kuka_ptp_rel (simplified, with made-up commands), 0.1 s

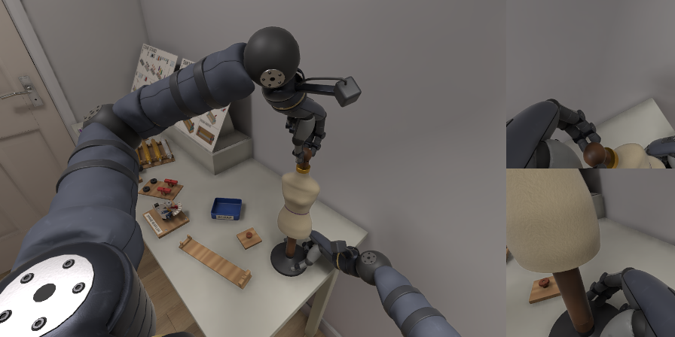R joints 54 -11 -81 41 116 -34 -16, 482 279 827, -50 56 -66, 70 71 8, 66, tips 15 6 124, 24 87 125, 6 88 126, -10 40 66, -21 39 59. L joints 90 67 -60 123 74 -96 56, 476 282 1165, 0 0 -100, -100 -9 0, 21, tips 16 -30 124, 24 -67 125, 6 -64 125, -10 -43 56, -22 -42 51. Torso joints 714. Base. Head 45 37. Camera 109 59 1440, 57 57 -60, 71 -71 0

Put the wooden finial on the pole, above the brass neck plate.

R: PTP_REL {A1 -0.03, A2 0.03, A3 0.15, A4 -0.12, A5 0.11, A6 -0.15, A7 -0.23}
R: GRIP(51.5)
L: PTP_REL {A1 -1.71, A2 0.90, A3 1.38, A4 -3.07, A5 6.42, A6 4.19, A7 -13.98}
L: GRIP(5.7)
